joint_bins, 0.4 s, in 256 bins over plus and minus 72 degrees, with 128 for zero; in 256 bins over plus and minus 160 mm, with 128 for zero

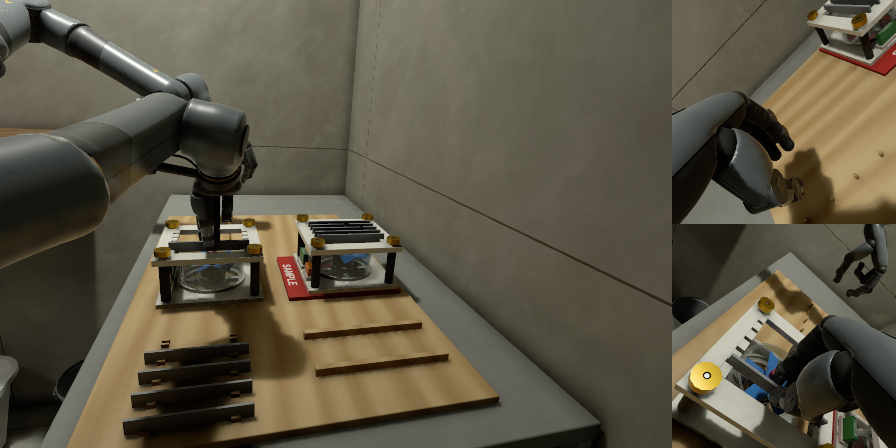R joints 58 42 -59 115 83 -59 -17, 463 77 932, 0 7 -100, -5 100 7, 0, tips 16 39 123, 24 54 125, 6 54 124, -14 42 56. L joints 39 116 -58 125 87 -28 24, 508 417 971, 0 0 -100, -99 17 0, 30, tips 17 -23 123, 26 -70 125, 6 -70 125, -13 -40 67. Torso joints 635. Base. Camera 500 -567 1171, 26 92 -31, 97 -25 7

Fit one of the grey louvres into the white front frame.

128 128 128 128 128 128 128 0 125 108 136 129 141 133 128 137 132 128 128 128 128 128 128 128 128 128 128 79 128 128 128 128 128 128 128 128 128 128 128 128 128 128 128 128
